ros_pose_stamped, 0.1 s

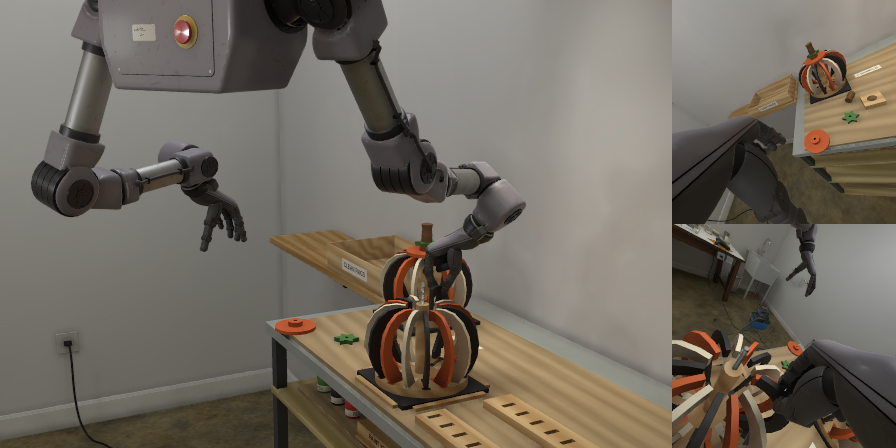R 512 -152 195, -2 8 -100, -6 100 8, 2, tips 14 39 124, 21 56 126, 5 56 125, -12 42 56, -28 39 51. L 372 324 259, 0 0 -100, -100 0 0, 96, tips 15 12 123, 26 -105 124, 5 -106 125, -16 -106 122, -40 -102 103. Base. Camera -971 -943 697, 80 57 -21, 58 -82 0
right_pose: {position: {x: 0.5120, y: -0.1517, z: 0.1952}, orientation: {x: 0.032, y: -0.999, z: -0.038, w: 0.011}}
right_gripper: {position: 0.0016}
right_thumb: {thumb_x: 0.0145, thumb_y: 0.0394, thumb_z: 0.1241}
right_index: {index_x: 0.0212, index_y: 0.0563, index_z: 0.1256}
right_middle: {middle_x: 0.0050, middle_y: 0.0557, middle_z: 0.1250}
right_ring: {ring_x: -0.0117, ring_y: 0.0419, ring_z: 0.0560}
right_little: {little_x: -0.0276, little_y: 0.0395, little_z: 0.0512}
left_pose: {position: {x: 0.3721, y: 0.3243, z: 0.2594}, orientation: {x: 0.707, y: -0.707, z: 0.000, w: 0.000}}
left_gripper: {position: 0.0960}
left_thumb: {thumb_x: 0.0150, thumb_y: 0.0120, thumb_z: 0.1231}
left_index: {index_x: 0.0259, index_y: -0.1054, index_z: 0.1244}
left_middle: {middle_x: 0.0050, middle_y: -0.1062, middle_z: 0.1253}
left_ring: {ring_x: -0.0161, ring_y: -0.1063, ring_z: 0.1217}
left_little: {little_x: -0.0397, little_y: -0.1020, little_z: 0.1032}
base: {forward: 0.0000, left: 0.0000, turn_left: 0.000}

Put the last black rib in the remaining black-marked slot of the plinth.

right_pose: {position: {x: 0.5114, y: -0.1517, z: 0.1924}, orientation: {x: 0.034, y: -0.999, z: -0.038, w: 0.012}}
right_gripper: {position: 0.0000}
right_thumb: {thumb_x: 0.0196, thumb_y: 0.0734, thumb_z: 0.1061}
right_index: {index_x: 0.0192, index_y: 0.0365, index_z: 0.1167}
right_middle: {middle_x: 0.0050, middle_y: 0.0388, middle_z: 0.1152}
right_ring: {ring_x: -0.0115, ring_y: 0.0419, ring_z: 0.0559}
right_little: {little_x: -0.0274, little_y: 0.0395, little_z: 0.0511}
left_pose: {position: {x: 0.3720, y: 0.3242, z: 0.2593}, orientation: {x: 0.707, y: -0.707, z: 0.000, w: 0.000}}
